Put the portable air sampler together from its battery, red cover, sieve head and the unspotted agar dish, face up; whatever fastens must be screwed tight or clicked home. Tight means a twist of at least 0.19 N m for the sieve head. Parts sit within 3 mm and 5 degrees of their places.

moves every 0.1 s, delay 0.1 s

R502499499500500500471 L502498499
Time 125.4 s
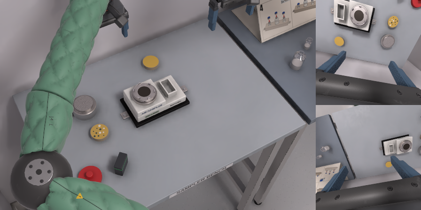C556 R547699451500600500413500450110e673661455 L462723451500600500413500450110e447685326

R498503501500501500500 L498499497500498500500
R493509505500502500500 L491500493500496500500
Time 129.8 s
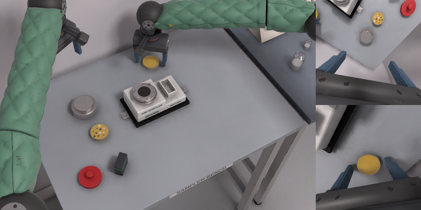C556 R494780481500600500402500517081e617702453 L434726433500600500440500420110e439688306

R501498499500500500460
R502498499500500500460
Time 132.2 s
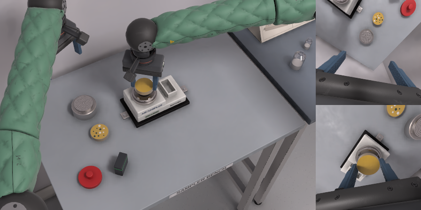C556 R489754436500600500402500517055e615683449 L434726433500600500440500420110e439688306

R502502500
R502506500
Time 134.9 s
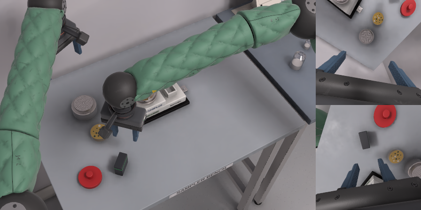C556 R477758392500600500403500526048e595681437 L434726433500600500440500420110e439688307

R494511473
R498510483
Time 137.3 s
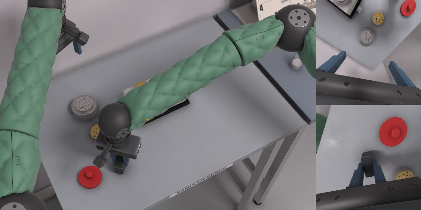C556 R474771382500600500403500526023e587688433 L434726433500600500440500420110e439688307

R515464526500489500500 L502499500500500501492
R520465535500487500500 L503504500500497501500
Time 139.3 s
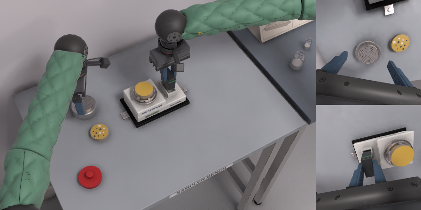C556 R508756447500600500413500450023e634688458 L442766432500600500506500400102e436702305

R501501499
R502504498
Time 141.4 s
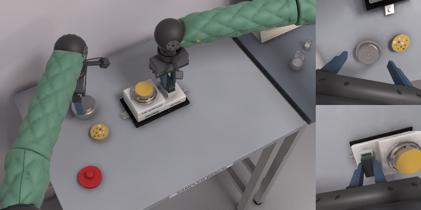C556 R508764446501600500413500450023e633692458 L442766432500600500506500400102e436702305

L502518499
L502519500
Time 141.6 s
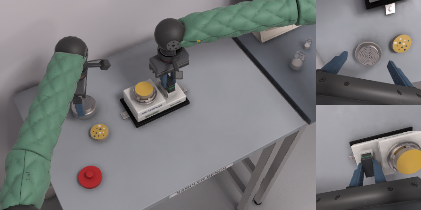C556 R508764446500600500413500450023e633692458 L442769432500600500506500400102e436703305

L502517500
L501514499
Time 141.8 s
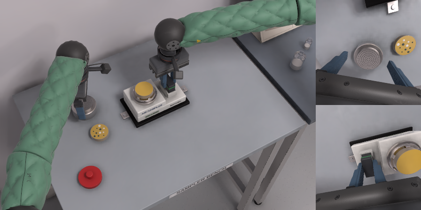C556 R508764446500600500413500450023e633692458 L442773432500600500506500400102e436705305

R501497499 L501510499
R501499499 L501507499
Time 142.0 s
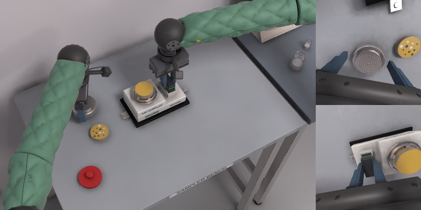C556 R508764446500600500413500450023e633692458 L442777432500600500506500400102e436707306

hold
hold
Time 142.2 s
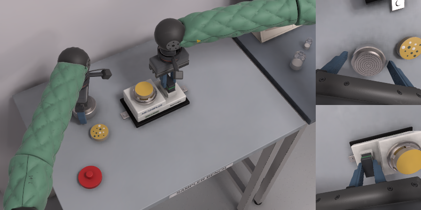C556 R508764446500600500413500450023e633692458 L442779432500600500506500400102e436708306

R501500499500500501517 L502499500500500500460
L501499500500500500460
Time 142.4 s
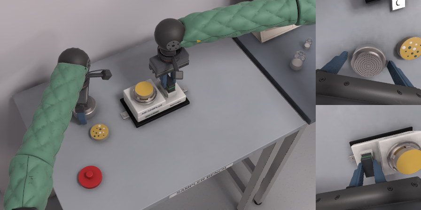C556 R508764446500600500413500450023e633692458 L442779432500600500506500400102e436708306

L501498500500500500460
R501499500500500500500 L501498499500500500460
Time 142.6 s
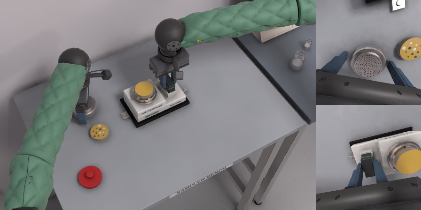C556 R508764446500600500413500450038e633692458 L442779432500600500506500400096e436708306

R502499500 L501498499500500500460
L501498499500500500490
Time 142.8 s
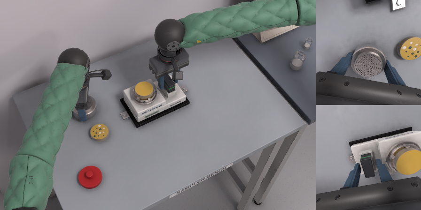C556 R508764446500600500413500450040e633692458 L442779432500600500506500400077e436708306

R502497500 L502498500500500500490
R501489500 L502498500500500500490e503499510
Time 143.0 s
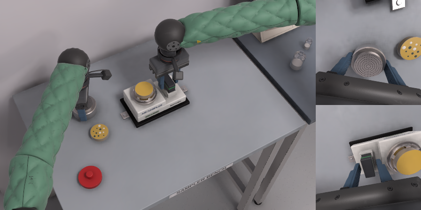C556 R508764446500600500413500450040e634692458 L442779432500600500506500400077e436708306

R502481498 Le503500510
R509473488e500488498 L501498499
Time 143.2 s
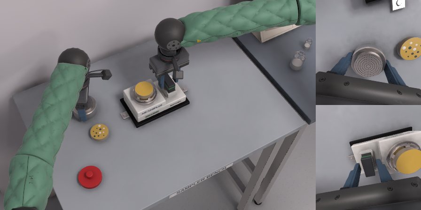C556 R508762446500600500413500450040e634691458 L442779432500600500506500400077e436707306

R516470478 L501496499
R522472469 L504488499500498501500
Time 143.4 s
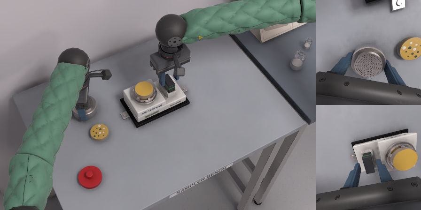C556 R509757444500600500413500451040e635688458 L442779432500600500506500400077e436707306

R526477463 L508479500500496501500
R528478461 L518469502500491500500
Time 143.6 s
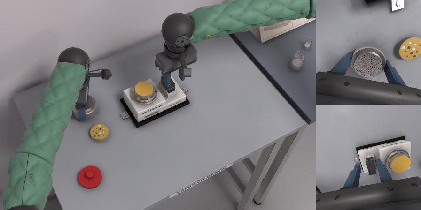C556 R514751438500600500413500450040e639684458 L442778432500600500507500400077e436706306

R528479460e511489500 L529464502500486500500
R528481459e509489499 L538461503500484500500
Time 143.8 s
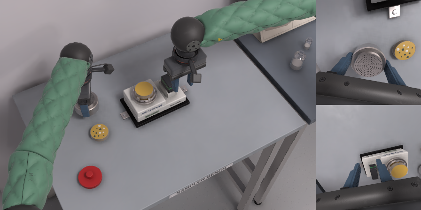C556 R519747430500600501413500450040e643681458 L445772432500600500513500401077e436704306

R528482460e508491499 L541462503500484500500
R526485462e506493499 L544465503500483500500
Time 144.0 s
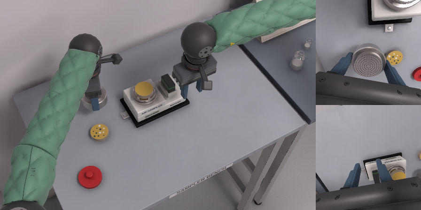C556 R525742421499600501413500451040e646677458 L453764433500600500525500403077e437700307

R523487467e504494499 L546466503500482500500
R517490476 L547471503500483500500
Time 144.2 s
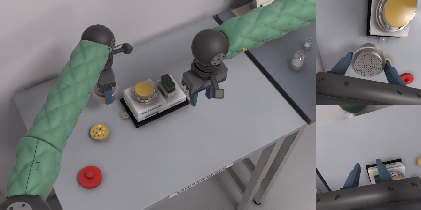C556 R531739412500600501413500450040e649674458 L463756434499600500538500407077e438697309

R512493484 L549475504500483499500
R506497492 L546487504500485499500
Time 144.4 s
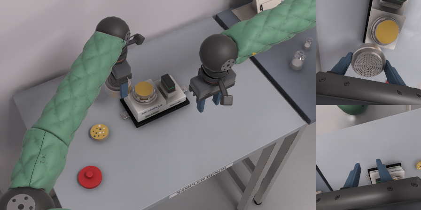C556 R535737407500600501413500450040e650672457 L473750435499600500550500413077e439693312

R502498497 L540498503500486500500e508498520
L526508501500490500500e506502516
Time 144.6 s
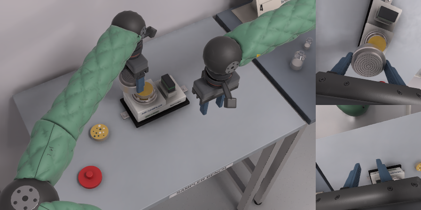C556 R536737405500600500413500450040e650672457 L483747436500600500560500420077e441692316

L512512500500493500500
L504508499
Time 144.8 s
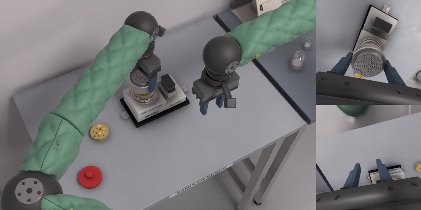C556 R536737405500600500413500450040e650672457 L489749436500600500566500425077e442691318

hold
hold
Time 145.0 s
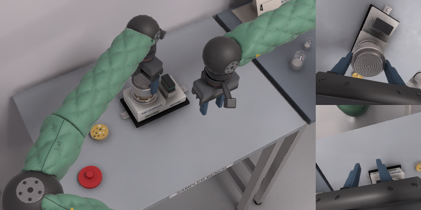C556 R536737405500600500413500450040e650672457 L490751436500600500569500427077e442692319

hold
L501504500
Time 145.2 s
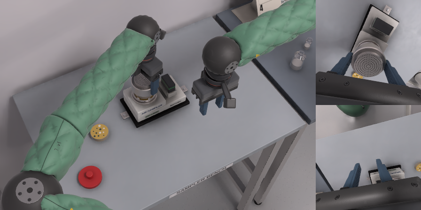C556 R536737405500600500413500450040e650672457 L490751436500600500568500427077e442692319

L500510500
L500512499
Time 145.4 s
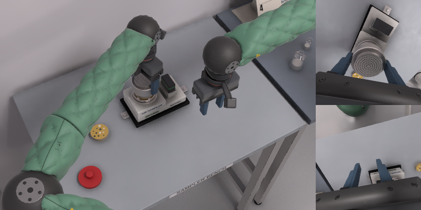C556 R536737405500600500413500450040e650672457 L490752436500600500568500427077e442693319

L501510499
L501508499
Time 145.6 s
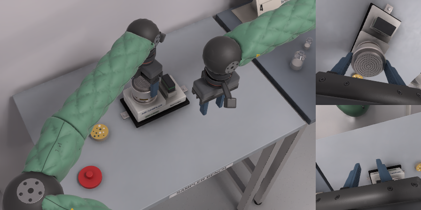C556 R536737405500600500413500450040e650672457 L489755436500600500568500427077e442694319

L501505500
L502503500
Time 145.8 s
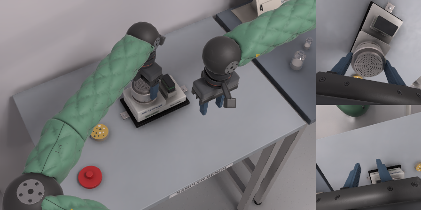C556 R536737405500600500413500450040e650672457 L489758436500600500568500427077e442696319

L502501499500503500500
L501500500500522500500e502504506
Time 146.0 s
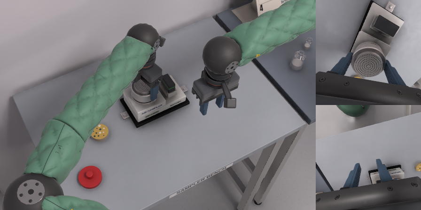C556 R536737405500600500413500450040e650672457 L489759436500600500568500427078e442696319

L501500500500543500500
L501500500500553500500e501508505
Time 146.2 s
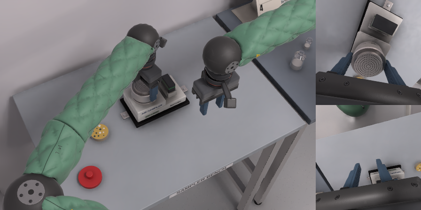C556 R536737405500600500413500450040e650672457 L489759436500600500558500419077e442696319

L501500500500555500500
L501500500500554500500e501508505
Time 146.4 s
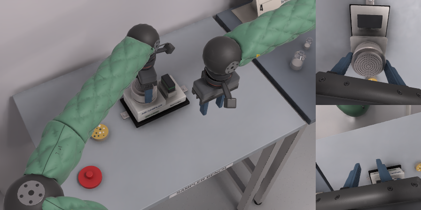C556 R536737405500600500413500450040e650672457 L489759436500600500522500402077e442697319

L501500500500555500500
L501500500500554500500e501505504
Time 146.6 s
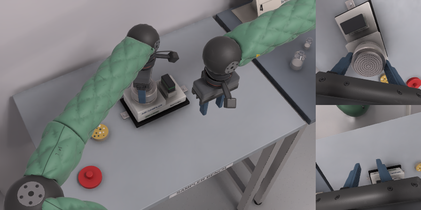C556 R536737405500600500413500450040e650672457 L489759436500600500481500402077e441698319

L501500500500553500500
L501500500500554500500
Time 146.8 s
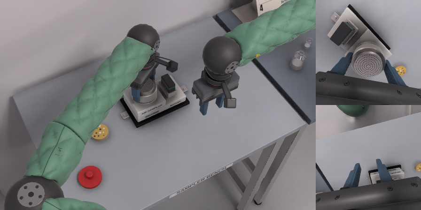C556 R536737405500600500413500450040e650672457 L489759436500600500443500418077e441698319

L501500500500554500500e501507504
L501500500500554500500
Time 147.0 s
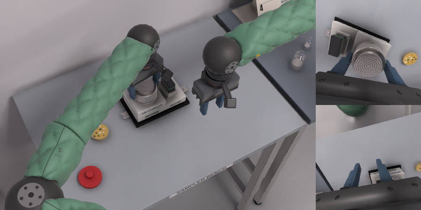C556 R536737405500600500413500450040e650672457 L489759436500600500416500446077e441700319

L501500500500553500500
L501500500500554500500e502507507
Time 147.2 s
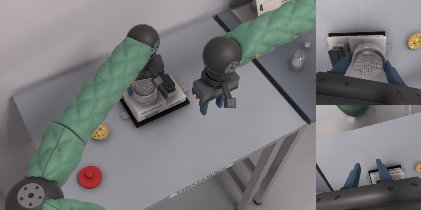C556 R536737405500600500413500450040e650672457 L489759436500600500401500485077e441700319

L501500499500555500500
L501500499500554500500e502505506
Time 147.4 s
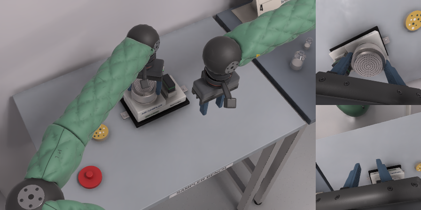C556 R536737405500600500413500450040e650672457 L489759436500600500403500525077e441701319

L501500499500553500500
L501500500500554500500e502506506
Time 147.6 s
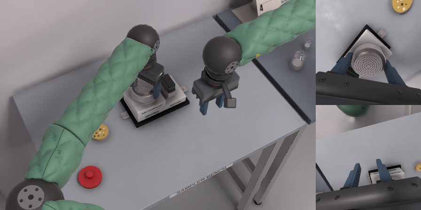C556 R536737405500600500413500450040e650672457 L489759436500600500421500561077e441701319

L501500500500555500500
L501500500500554500500e502505506
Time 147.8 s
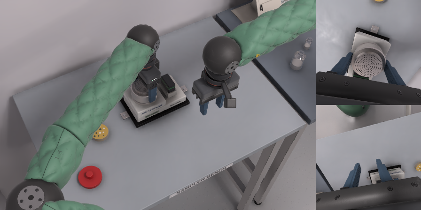C556 R536737405500600500413500450040e650672457 L489759436500600500453500588077e441702319

L501500500500554500500
L501499500500553501500
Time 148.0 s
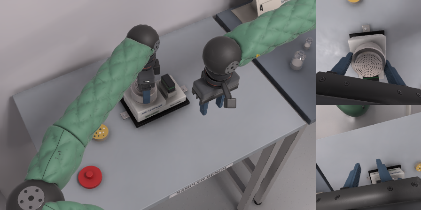C556 R536737405500600500413500450040e650672457 L489759436500600500492500600077e441703319

L501499500500554501500e502506506
L501499500500554500500
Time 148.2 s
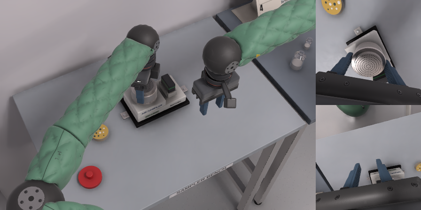C556 R536737405500600500413500450040e650672457 L489760436500600500532500595077e441704319

L501499500500554500500e502505506
L501499500500555500500
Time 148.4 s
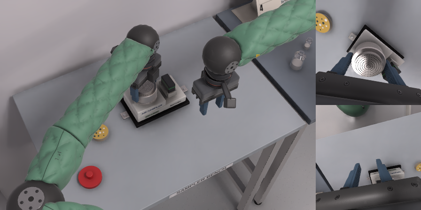C556 R536737405500600500413500450040e650672457 L489760436500600500566500575077e441704319

L501499500500553500500e502503505
L501499500500554500500
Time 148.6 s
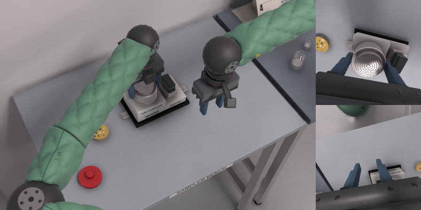C556 R536737405500600500413500450040e650671457 L489760436500600500591500542077e441705319

L501500500500550500513
L501500500500531500500
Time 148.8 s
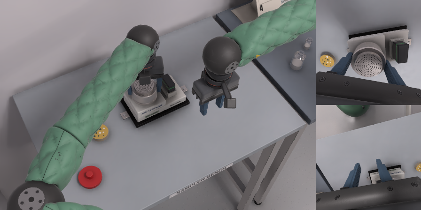C556 R536737405500600500413500450040e650672457 L489760436500600500600500502077e441705319

L501500500500511500500
hold
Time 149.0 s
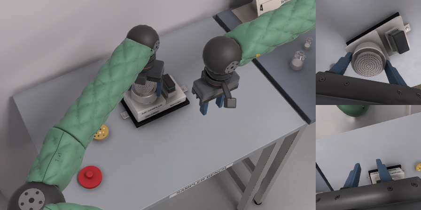C556 R536737405500600500413500450040e650672457 L489760436500600500597500476090e441706319

L501498499500497500500e502499505
L501497499500481500500e502498505
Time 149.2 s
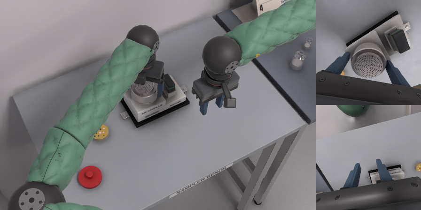C556 R536737405500600500413500450040e650672457 L489760436500600500597500474090e441706319

L502497499500466501500
L502499500500459501500
